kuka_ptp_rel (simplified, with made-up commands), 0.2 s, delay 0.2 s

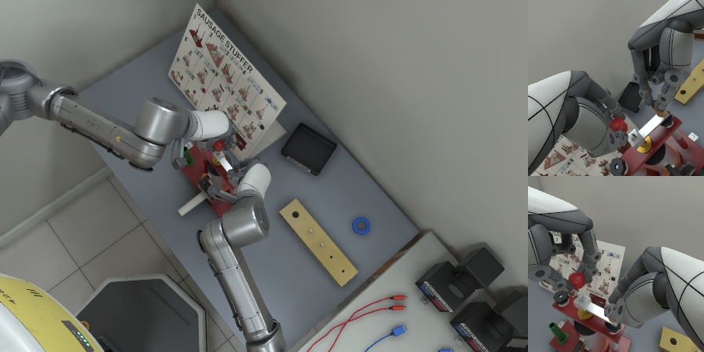R joints 28 27 -48 119 17 -68 80, 579 8 323, 0 57 -82, 100 0 0, 0, tips 17 40 135, 18 60 136, 7 47 80, -11 44 71. L joints 46 43 -59 122 31 -76 56, 592 77 341, 1 0 -100, -90 43 -1, 14, tips 16 -37 134, 25 -67 135, 5 -66 134, -11 -45 61. Torso joints 911. Base. Camera 321 -219 1340, 27 15 -95, 65 -76 7

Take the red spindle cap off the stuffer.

R: PTP_REL {A1 0.17, A2 0.08, A3 0.13, A4 0.27, A5 0.21, A6 -0.32, A7 0.05}
R: GRIP(0.5)
L: GRIP(0.2)
L: SET_thumb({thumb_x -1.5, thumb_y 6.0, thumb_z 3.0})
L: SET_index({index_x 0.6, index_y -3.0, index_z 1.2})
L: SET_middle({middle_x 0.5, middle_y -3.0, middle_z 2.7})
